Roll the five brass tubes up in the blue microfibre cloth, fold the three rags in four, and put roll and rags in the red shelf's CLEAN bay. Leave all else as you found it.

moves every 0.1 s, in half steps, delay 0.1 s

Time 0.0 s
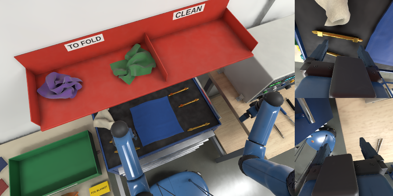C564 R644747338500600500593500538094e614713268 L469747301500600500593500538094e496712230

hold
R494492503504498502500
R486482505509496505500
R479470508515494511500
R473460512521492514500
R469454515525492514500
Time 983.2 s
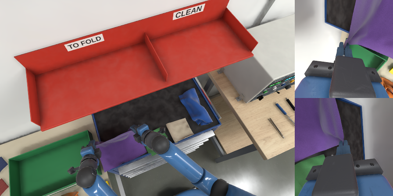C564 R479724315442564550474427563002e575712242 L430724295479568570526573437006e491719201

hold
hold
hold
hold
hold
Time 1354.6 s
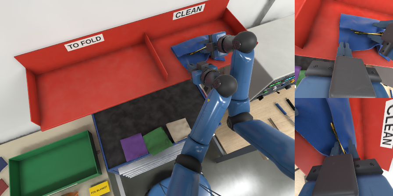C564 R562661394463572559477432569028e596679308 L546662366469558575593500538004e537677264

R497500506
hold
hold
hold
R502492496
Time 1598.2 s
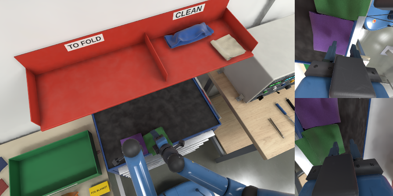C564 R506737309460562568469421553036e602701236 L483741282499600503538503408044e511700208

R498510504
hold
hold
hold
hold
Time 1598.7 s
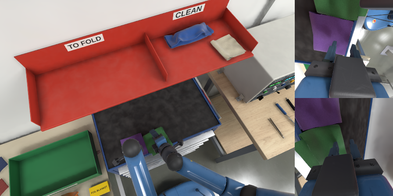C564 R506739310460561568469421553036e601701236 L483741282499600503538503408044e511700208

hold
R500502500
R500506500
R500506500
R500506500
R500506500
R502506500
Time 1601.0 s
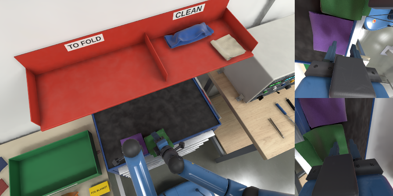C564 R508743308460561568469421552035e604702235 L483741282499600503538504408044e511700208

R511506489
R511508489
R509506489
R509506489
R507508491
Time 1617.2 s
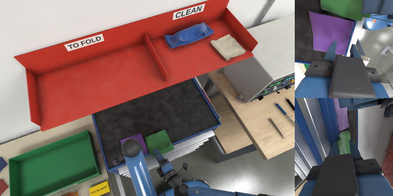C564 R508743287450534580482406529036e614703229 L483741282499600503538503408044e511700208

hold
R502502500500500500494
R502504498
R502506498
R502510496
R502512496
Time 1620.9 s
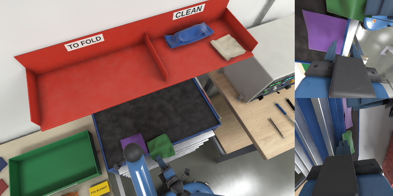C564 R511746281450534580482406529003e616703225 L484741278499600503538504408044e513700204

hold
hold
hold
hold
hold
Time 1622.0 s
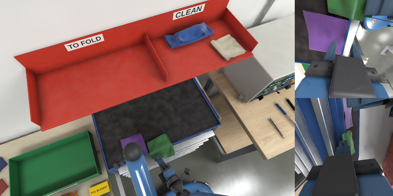C564 R511746281450534580482406529003e616703225 L484741279499600503538503408044e513700204

hold
hold
hold
hold
R500494500
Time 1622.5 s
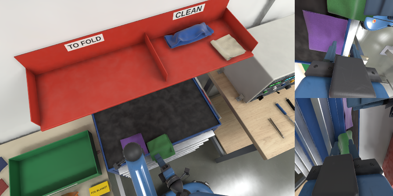C564 R511746281450534580482406529030e616703225 L484741279499600503538503408044e513700204

R498490502
R498488504
R497488506
R498492504
R498494502
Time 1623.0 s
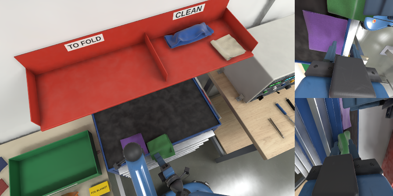C564 R510744282451534580482406529030e616703225 L484741279499600503538504408044e513700204

hold
hold
hold
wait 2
R498500500
R494502501
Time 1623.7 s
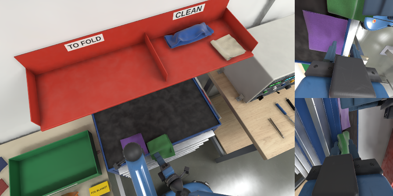C564 R510743283450534580482406529030e616703225 L484741279499600503538503408044e513700204

R494502505
R499502508
R507502509500502500500
R513500511
R515500513
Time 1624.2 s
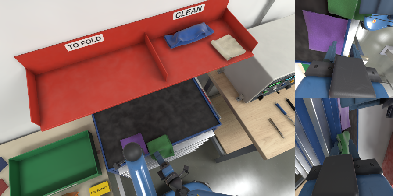C564 R510744284451534580482406529030e615703225 L484741279499600503538503408044e513700204

R515500513
R515498511
R515500511
R515500511
R515498511
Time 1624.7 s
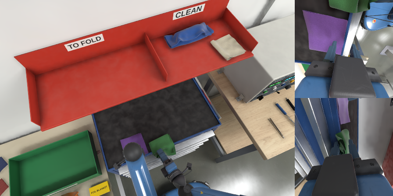C564 R514744288451534580482406529030e618703225 L484741279499600503538503408044e513700204

R517498511
R517498511
R513498509
R509496507
R504498504
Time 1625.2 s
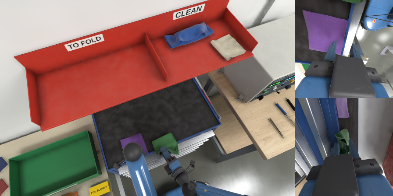C564 R518743290451534580482406529030e622703224 L484741279499600503538504408044e513700204

hold
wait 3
R500500502500500500514
hold
hold
hold
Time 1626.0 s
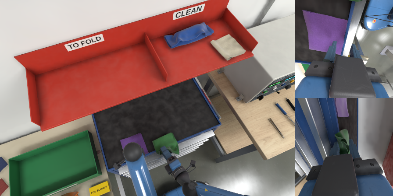C564 R519743291451534580482406529040e622703224 L484741279499600503538504408044e513700204

hold
hold
R500496500
R498492500
R498492502
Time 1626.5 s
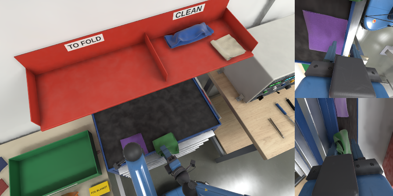C564 R519743291451534580482406529044e622703224 L484741279499600503538503408044e513700204

R498494502
R500496502
R500496500
hold
hold
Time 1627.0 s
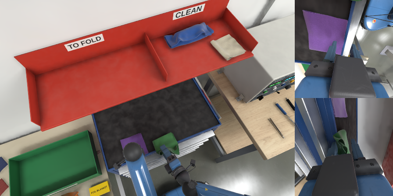C564 R518742291451534580482406529045e622703224 L484741279499600503538503408044e513700204

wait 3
R500500502496500498500
R500502502490500495500
R498502502485500491500
R498500504481502490500
R498500504479502488500
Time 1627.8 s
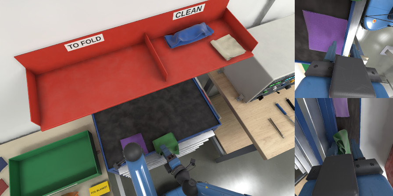C564 R518742292453542578478409536044e622703224 L484741279499600503538504408044e513700204

R496502502481500488500
R498502502481500490500
R498502504479502490500
R498502504479502488500
R498502502479502488500
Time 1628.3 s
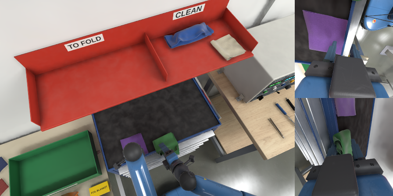C564 R518743293459561568470421553044e617703226 L484741279499600503538504408044e513700204

R498502502481502488500
R498502502481502488500
R498502502479502488500
R498504502479502488500
R500504504481502490500
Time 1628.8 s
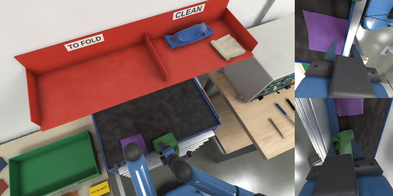C564 R517743293468577555462437567044e609702229 L484741279499600503538504408044e513700204

R500502504481502490500
R500502502483500489500
R498500500487500493500
hold
hold
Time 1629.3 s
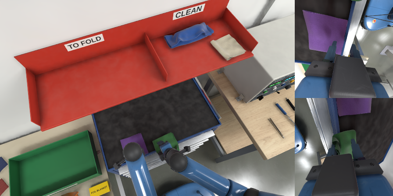C564 R517744294476588542458452577044e602701234 L484741279499600503538503408044e513700204

R502500500
hold
hold
R500500500500500498460
R500500500500500498460
R500500500500500500460
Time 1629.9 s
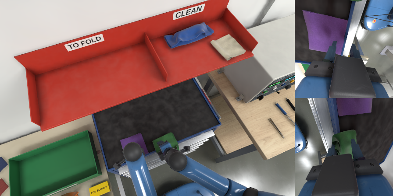C564 R517744294477588541458453577044e601701234 L484741279499600503538503408044e513700204

hold
R498496504502500502468
R495498510
hold
hold
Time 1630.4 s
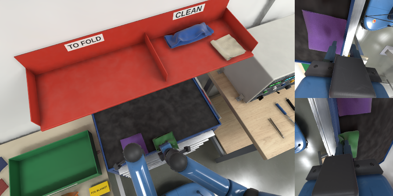C564 R517744294477588541458453577007e601701234 L484741278499600503538504408044e513700204

R500504500
R503500494
R505500490
R507504487
R507506489
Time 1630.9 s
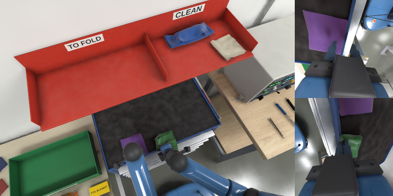C564 R518745293477588542458453577006e602701233 L484741279499600503538504408044e513700204

R505506491
R505506490
R507508487
hold
hold
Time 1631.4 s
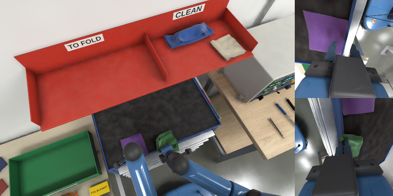C564 R518745291476587543458451577007e604701232 L484741279499600503538503408044e513700204

R505510491
hold
hold
hold
hold
hold
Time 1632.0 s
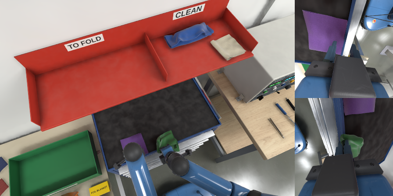C564 R519745290476587543458451577007e605702232 L484741279499600503538503408044e513700204

R506498497493500495500
R506488497489500493500
R504480500485500493500
R502474504485500493500
R501472506488500497500
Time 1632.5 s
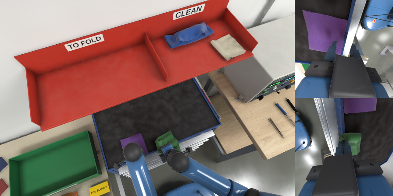C564 R520742290480591536456459580006e602701233 L484741279499600503538503408044e513700204

R501474508490500503500
R499474510488500505500
R499474510488498505500
R499474510488498505500
R499474512490500505500
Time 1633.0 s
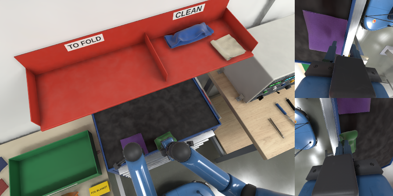C564 R520735293477594525456467584006e599700237 L484741279499600503538504408044e513700204

R499480510492500503500
R499486506492500503500
R500492502
hold
hold
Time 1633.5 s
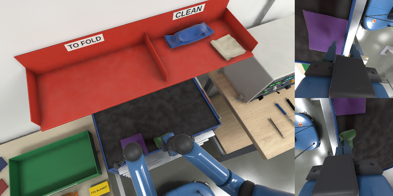C564 R519730295475595519457471586006e597699240 L484741279499600503538503408044e513700204

hold
R500492504498500502500
R503482508496500504500
R503474512497500508500
R503468514495502510500
R505466516493502511500
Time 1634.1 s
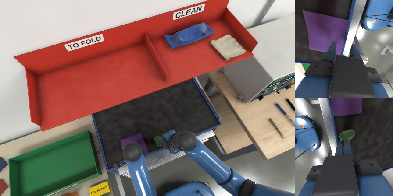C564 R520726297470594517459471586006e597699241 L484741279499600503538503408044e513700204

R505464516493502513500
R506464518493502513500
R508464517493500511500
R512464517493498511500
R516464517493496511500
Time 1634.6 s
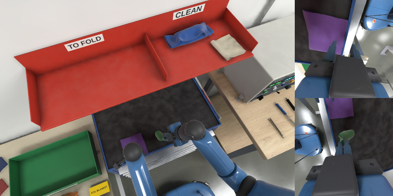C564 R522716301460591511463473589006e597698245 L484741279499600503538503408044e513700204

R518462517493496513500
R520462516493498513500
R520462516493496511500
R518462517493496511500
R513468515493498509500
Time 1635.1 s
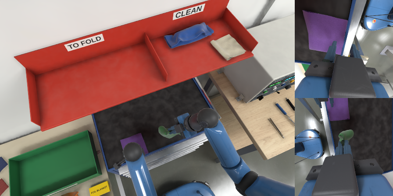C564 R527706306450586503462475589006e599697250 L484741279499600503538504408044e513700204

R511478509495498507500
R506488503
hold
hold
hold
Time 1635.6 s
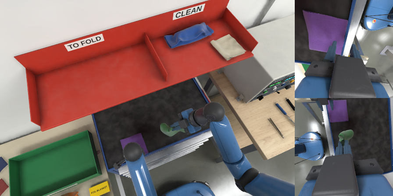C564 R529702308446584500462476589006e599696253 L484741279499600503538503408044e513700204

hold
hold
hold
R507486507504500502500
R515472515509500505500
R522460522513500507500
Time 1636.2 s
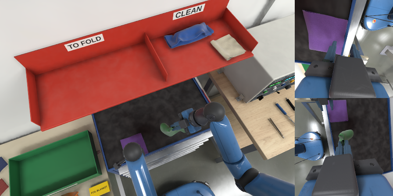C564 R529701308446584501463474589006e599696254 L484741279499600503538503408044e513700204

R526450526515500507500
R531446529517500507500
R531446529517500507500
R529446530517500507500
R529446530519500506500
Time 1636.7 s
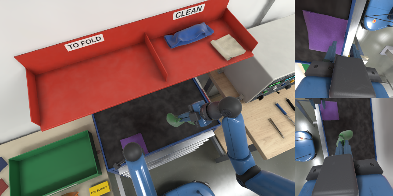C564 R537687316440579513465460584006e601695257 L484741279499600503538503408044e513700204

R529446528519500508500
R529446528517500509500
R529444530517500507500
R529444530517500507500
R529442530515500507500
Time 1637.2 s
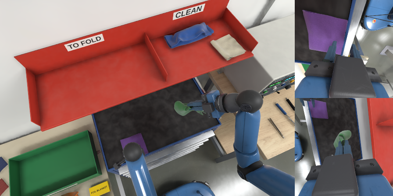C564 R545672324435572526468444576006e603693263 L484741279499600503538504408044e513700204

R529440530515500507500
R529438530515500507500
R527436528513500507500
R527434530512500505500
R529434532514502505500
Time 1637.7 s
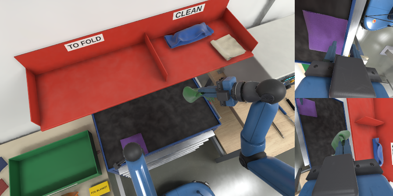C564 R553655332431563535472432568006e605687274 L484741279499600503538503408044e513700204

R527434530514502505500
R527434530513500507500
R527434530513500507500
R525438532512500505500
R517448537
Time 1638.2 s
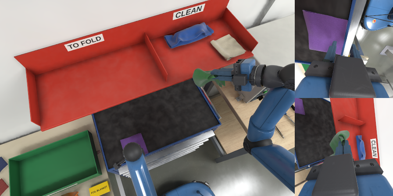C564 R560637341428555543476423559006e608678286 L484741279499600503538503408044e513700204

R510460543500500500500
R500474550494500497500
R493484555490500495500
R489486555488502495500
R491486555488502495500
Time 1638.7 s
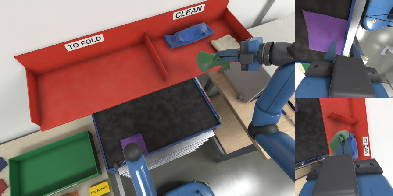C564 R562627354428556541475424560006e609666297 L484741279499600503538504408044e513700204

R493488555488500495500
R493488553488500495500
R490494549488502495500
R488500543487502493500
R485504539487502493500
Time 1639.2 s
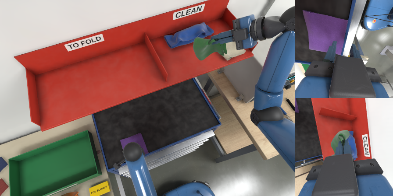C564 R559624369431565533471434569006e607652305 L484741279499600503538504408044e513700204

R483504538487502493500
R483506538487502493500
R485506537487502493500
R487506537487502493500
R487506537487502493500
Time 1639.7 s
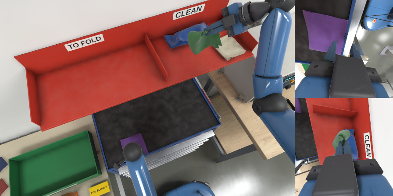C564 R555626380436573525468446578006e603639310 L484741279499600503538504408044e513700204

R485506537487502493500
R485506535489502493500
R489504529491502493500
R492502521493500495500
hold
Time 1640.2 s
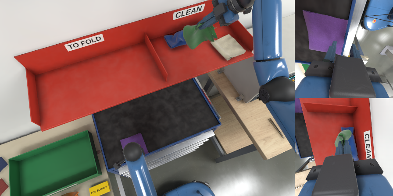C564 R551628390442580517465457584006e600622313 L484741279499600503538503408044e513700204

R500500502
hold
hold
hold
R500498498498500500500
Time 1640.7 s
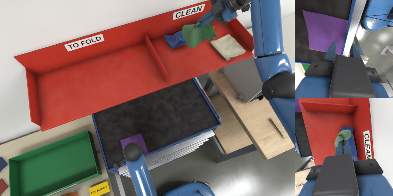C564 R551628391443580516465459584006e600618313 L484741279499600503538503408044e513700204

hold
hold
hold
hold
hold
R500500500
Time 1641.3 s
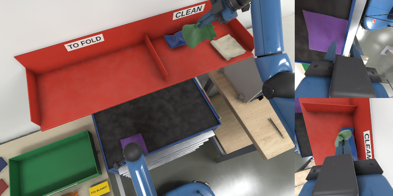C564 R551628391442580515465459584006e600617313 L484741279499600503538503408044e513700204

hold
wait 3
R504504502502502496500
R509510505501504492500
R513516507501506488500
R515518511503506484500
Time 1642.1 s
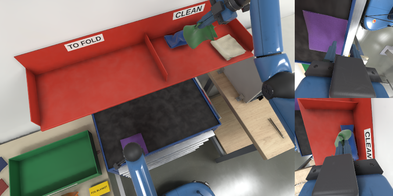C564 R552630392446583517465460585006e600617313 L484741279499600503538503408044e513700204

R515520511502506482500
R513520509503508484500
R510522503503508486500
R506524499503506486500
R504524498505504486500
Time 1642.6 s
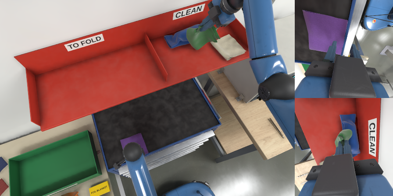C564 R556636394461589522465464586006e597618312 L484741279499600503538503408044e513700204

R502524496505504488500
R501524492503504490500
R503522490501504490500
R503520486501504492500
R502518482504502496500
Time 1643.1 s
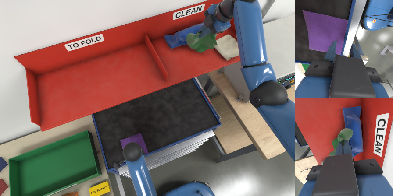C564 R556642393471592526464465586006e594626310 L484741279499600503538503408044e513700204

R504518480504502496500
R504518480504502496500
R504516480502502496500
R502516480502502496500
R502516480504502496500
